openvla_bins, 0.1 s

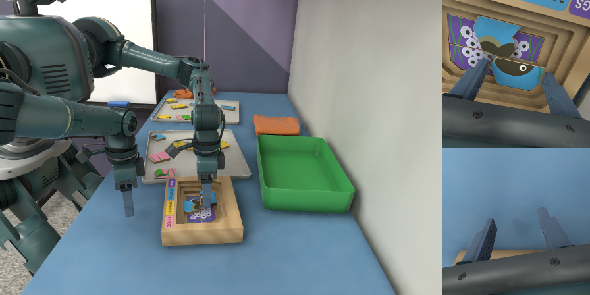R -225 135 783, -2 91 42, -32 -40 86, 58. L -40 120 842, -3 91 41, -10 -41 91, 75. Base. Camera 498, 3 -91 -42

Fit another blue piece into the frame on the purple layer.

128 127 128 128 128 128 133 128 127 127 128 128 128 201 128 128 128
